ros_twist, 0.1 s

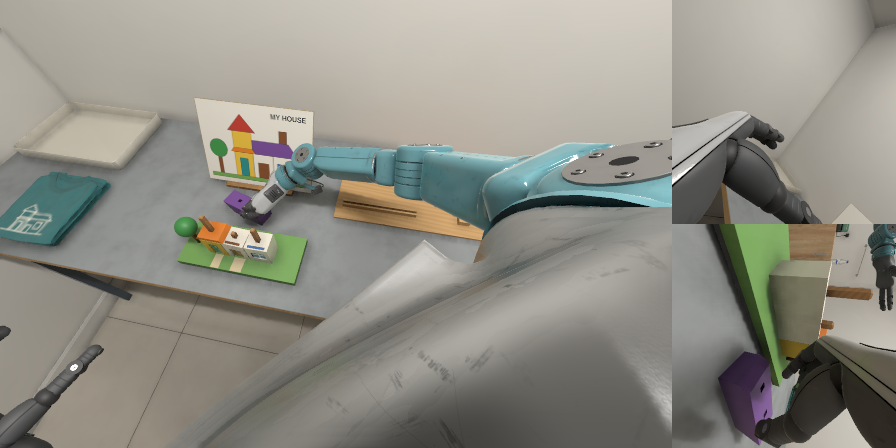R 583 -122 60, 71 31 -64, -40 92 0, 41, tips 15 8 124, 15 85 125, 6 44 74. L 367 232 277, 69 -73 -1, -71 -66 -25, 96, tips 15 12 123, 21 -106 124, 4 -106 125. Base. Head -38 58. Camera 99 -42 643, 42 -33 -85, -62 -79 0

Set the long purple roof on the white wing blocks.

right_twist: {linear: {x: 0.041, y: 0.017, z: -0.096}, angular: {x: 0.01, y: 0.00, z: -0.03}}
right_gripper: {position: 0.042}
right_thumb: {thumb_x: 0.000, thumb_y: 0.000, thumb_z: 0.000}
right_index: {index_x: 0.000, index_y: 0.000, index_z: 0.000}
right_middle: {middle_x: 0.000, middle_y: 0.000, middle_z: 0.000}
left_twist: {linear: {x: 0.000, y: 0.000, z: 0.000}, angular: {x: 0.00, y: 0.00, z: 0.00}}
left_gripper: {position: 0.096}
left_thumb: {thumb_x: 0.000, thumb_y: 0.000, thumb_z: 0.000}
left_index: {index_x: 0.000, index_y: 0.000, index_z: 0.000}
left_middle: {middle_x: 0.000, middle_y: 0.000, middle_z: 0.000}
cmd_vel: {linear: {x: 0.000, y: 0.000}, angular: {z: 0.00}}
head: {pan: 0.00, tilt: 0.00}
